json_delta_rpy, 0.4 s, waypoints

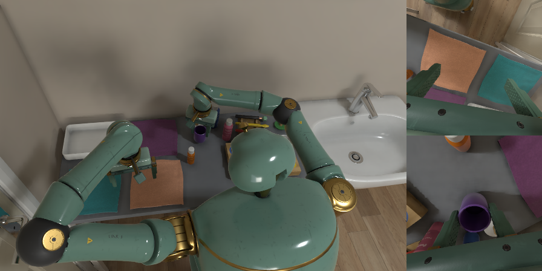R 580 37 65, 1 -1 -100, 52 86 0, 49. L 360 313 181, 0 0 -100, 0 100 0, 110. Base. Camera -128 279 996, 58 -21 -79, -27 -96 6

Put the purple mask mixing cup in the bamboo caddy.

{"right": {"position": {"x": -8.8, "y": -10.0, "z": 49.7}, "grip": 0.42}, "left": {"position": {"x": -0.2, "y": -0.2, "z": 0.1}}, "base": {"forward": 0.0, "left": 0.1, "turn_left": 0.0}}
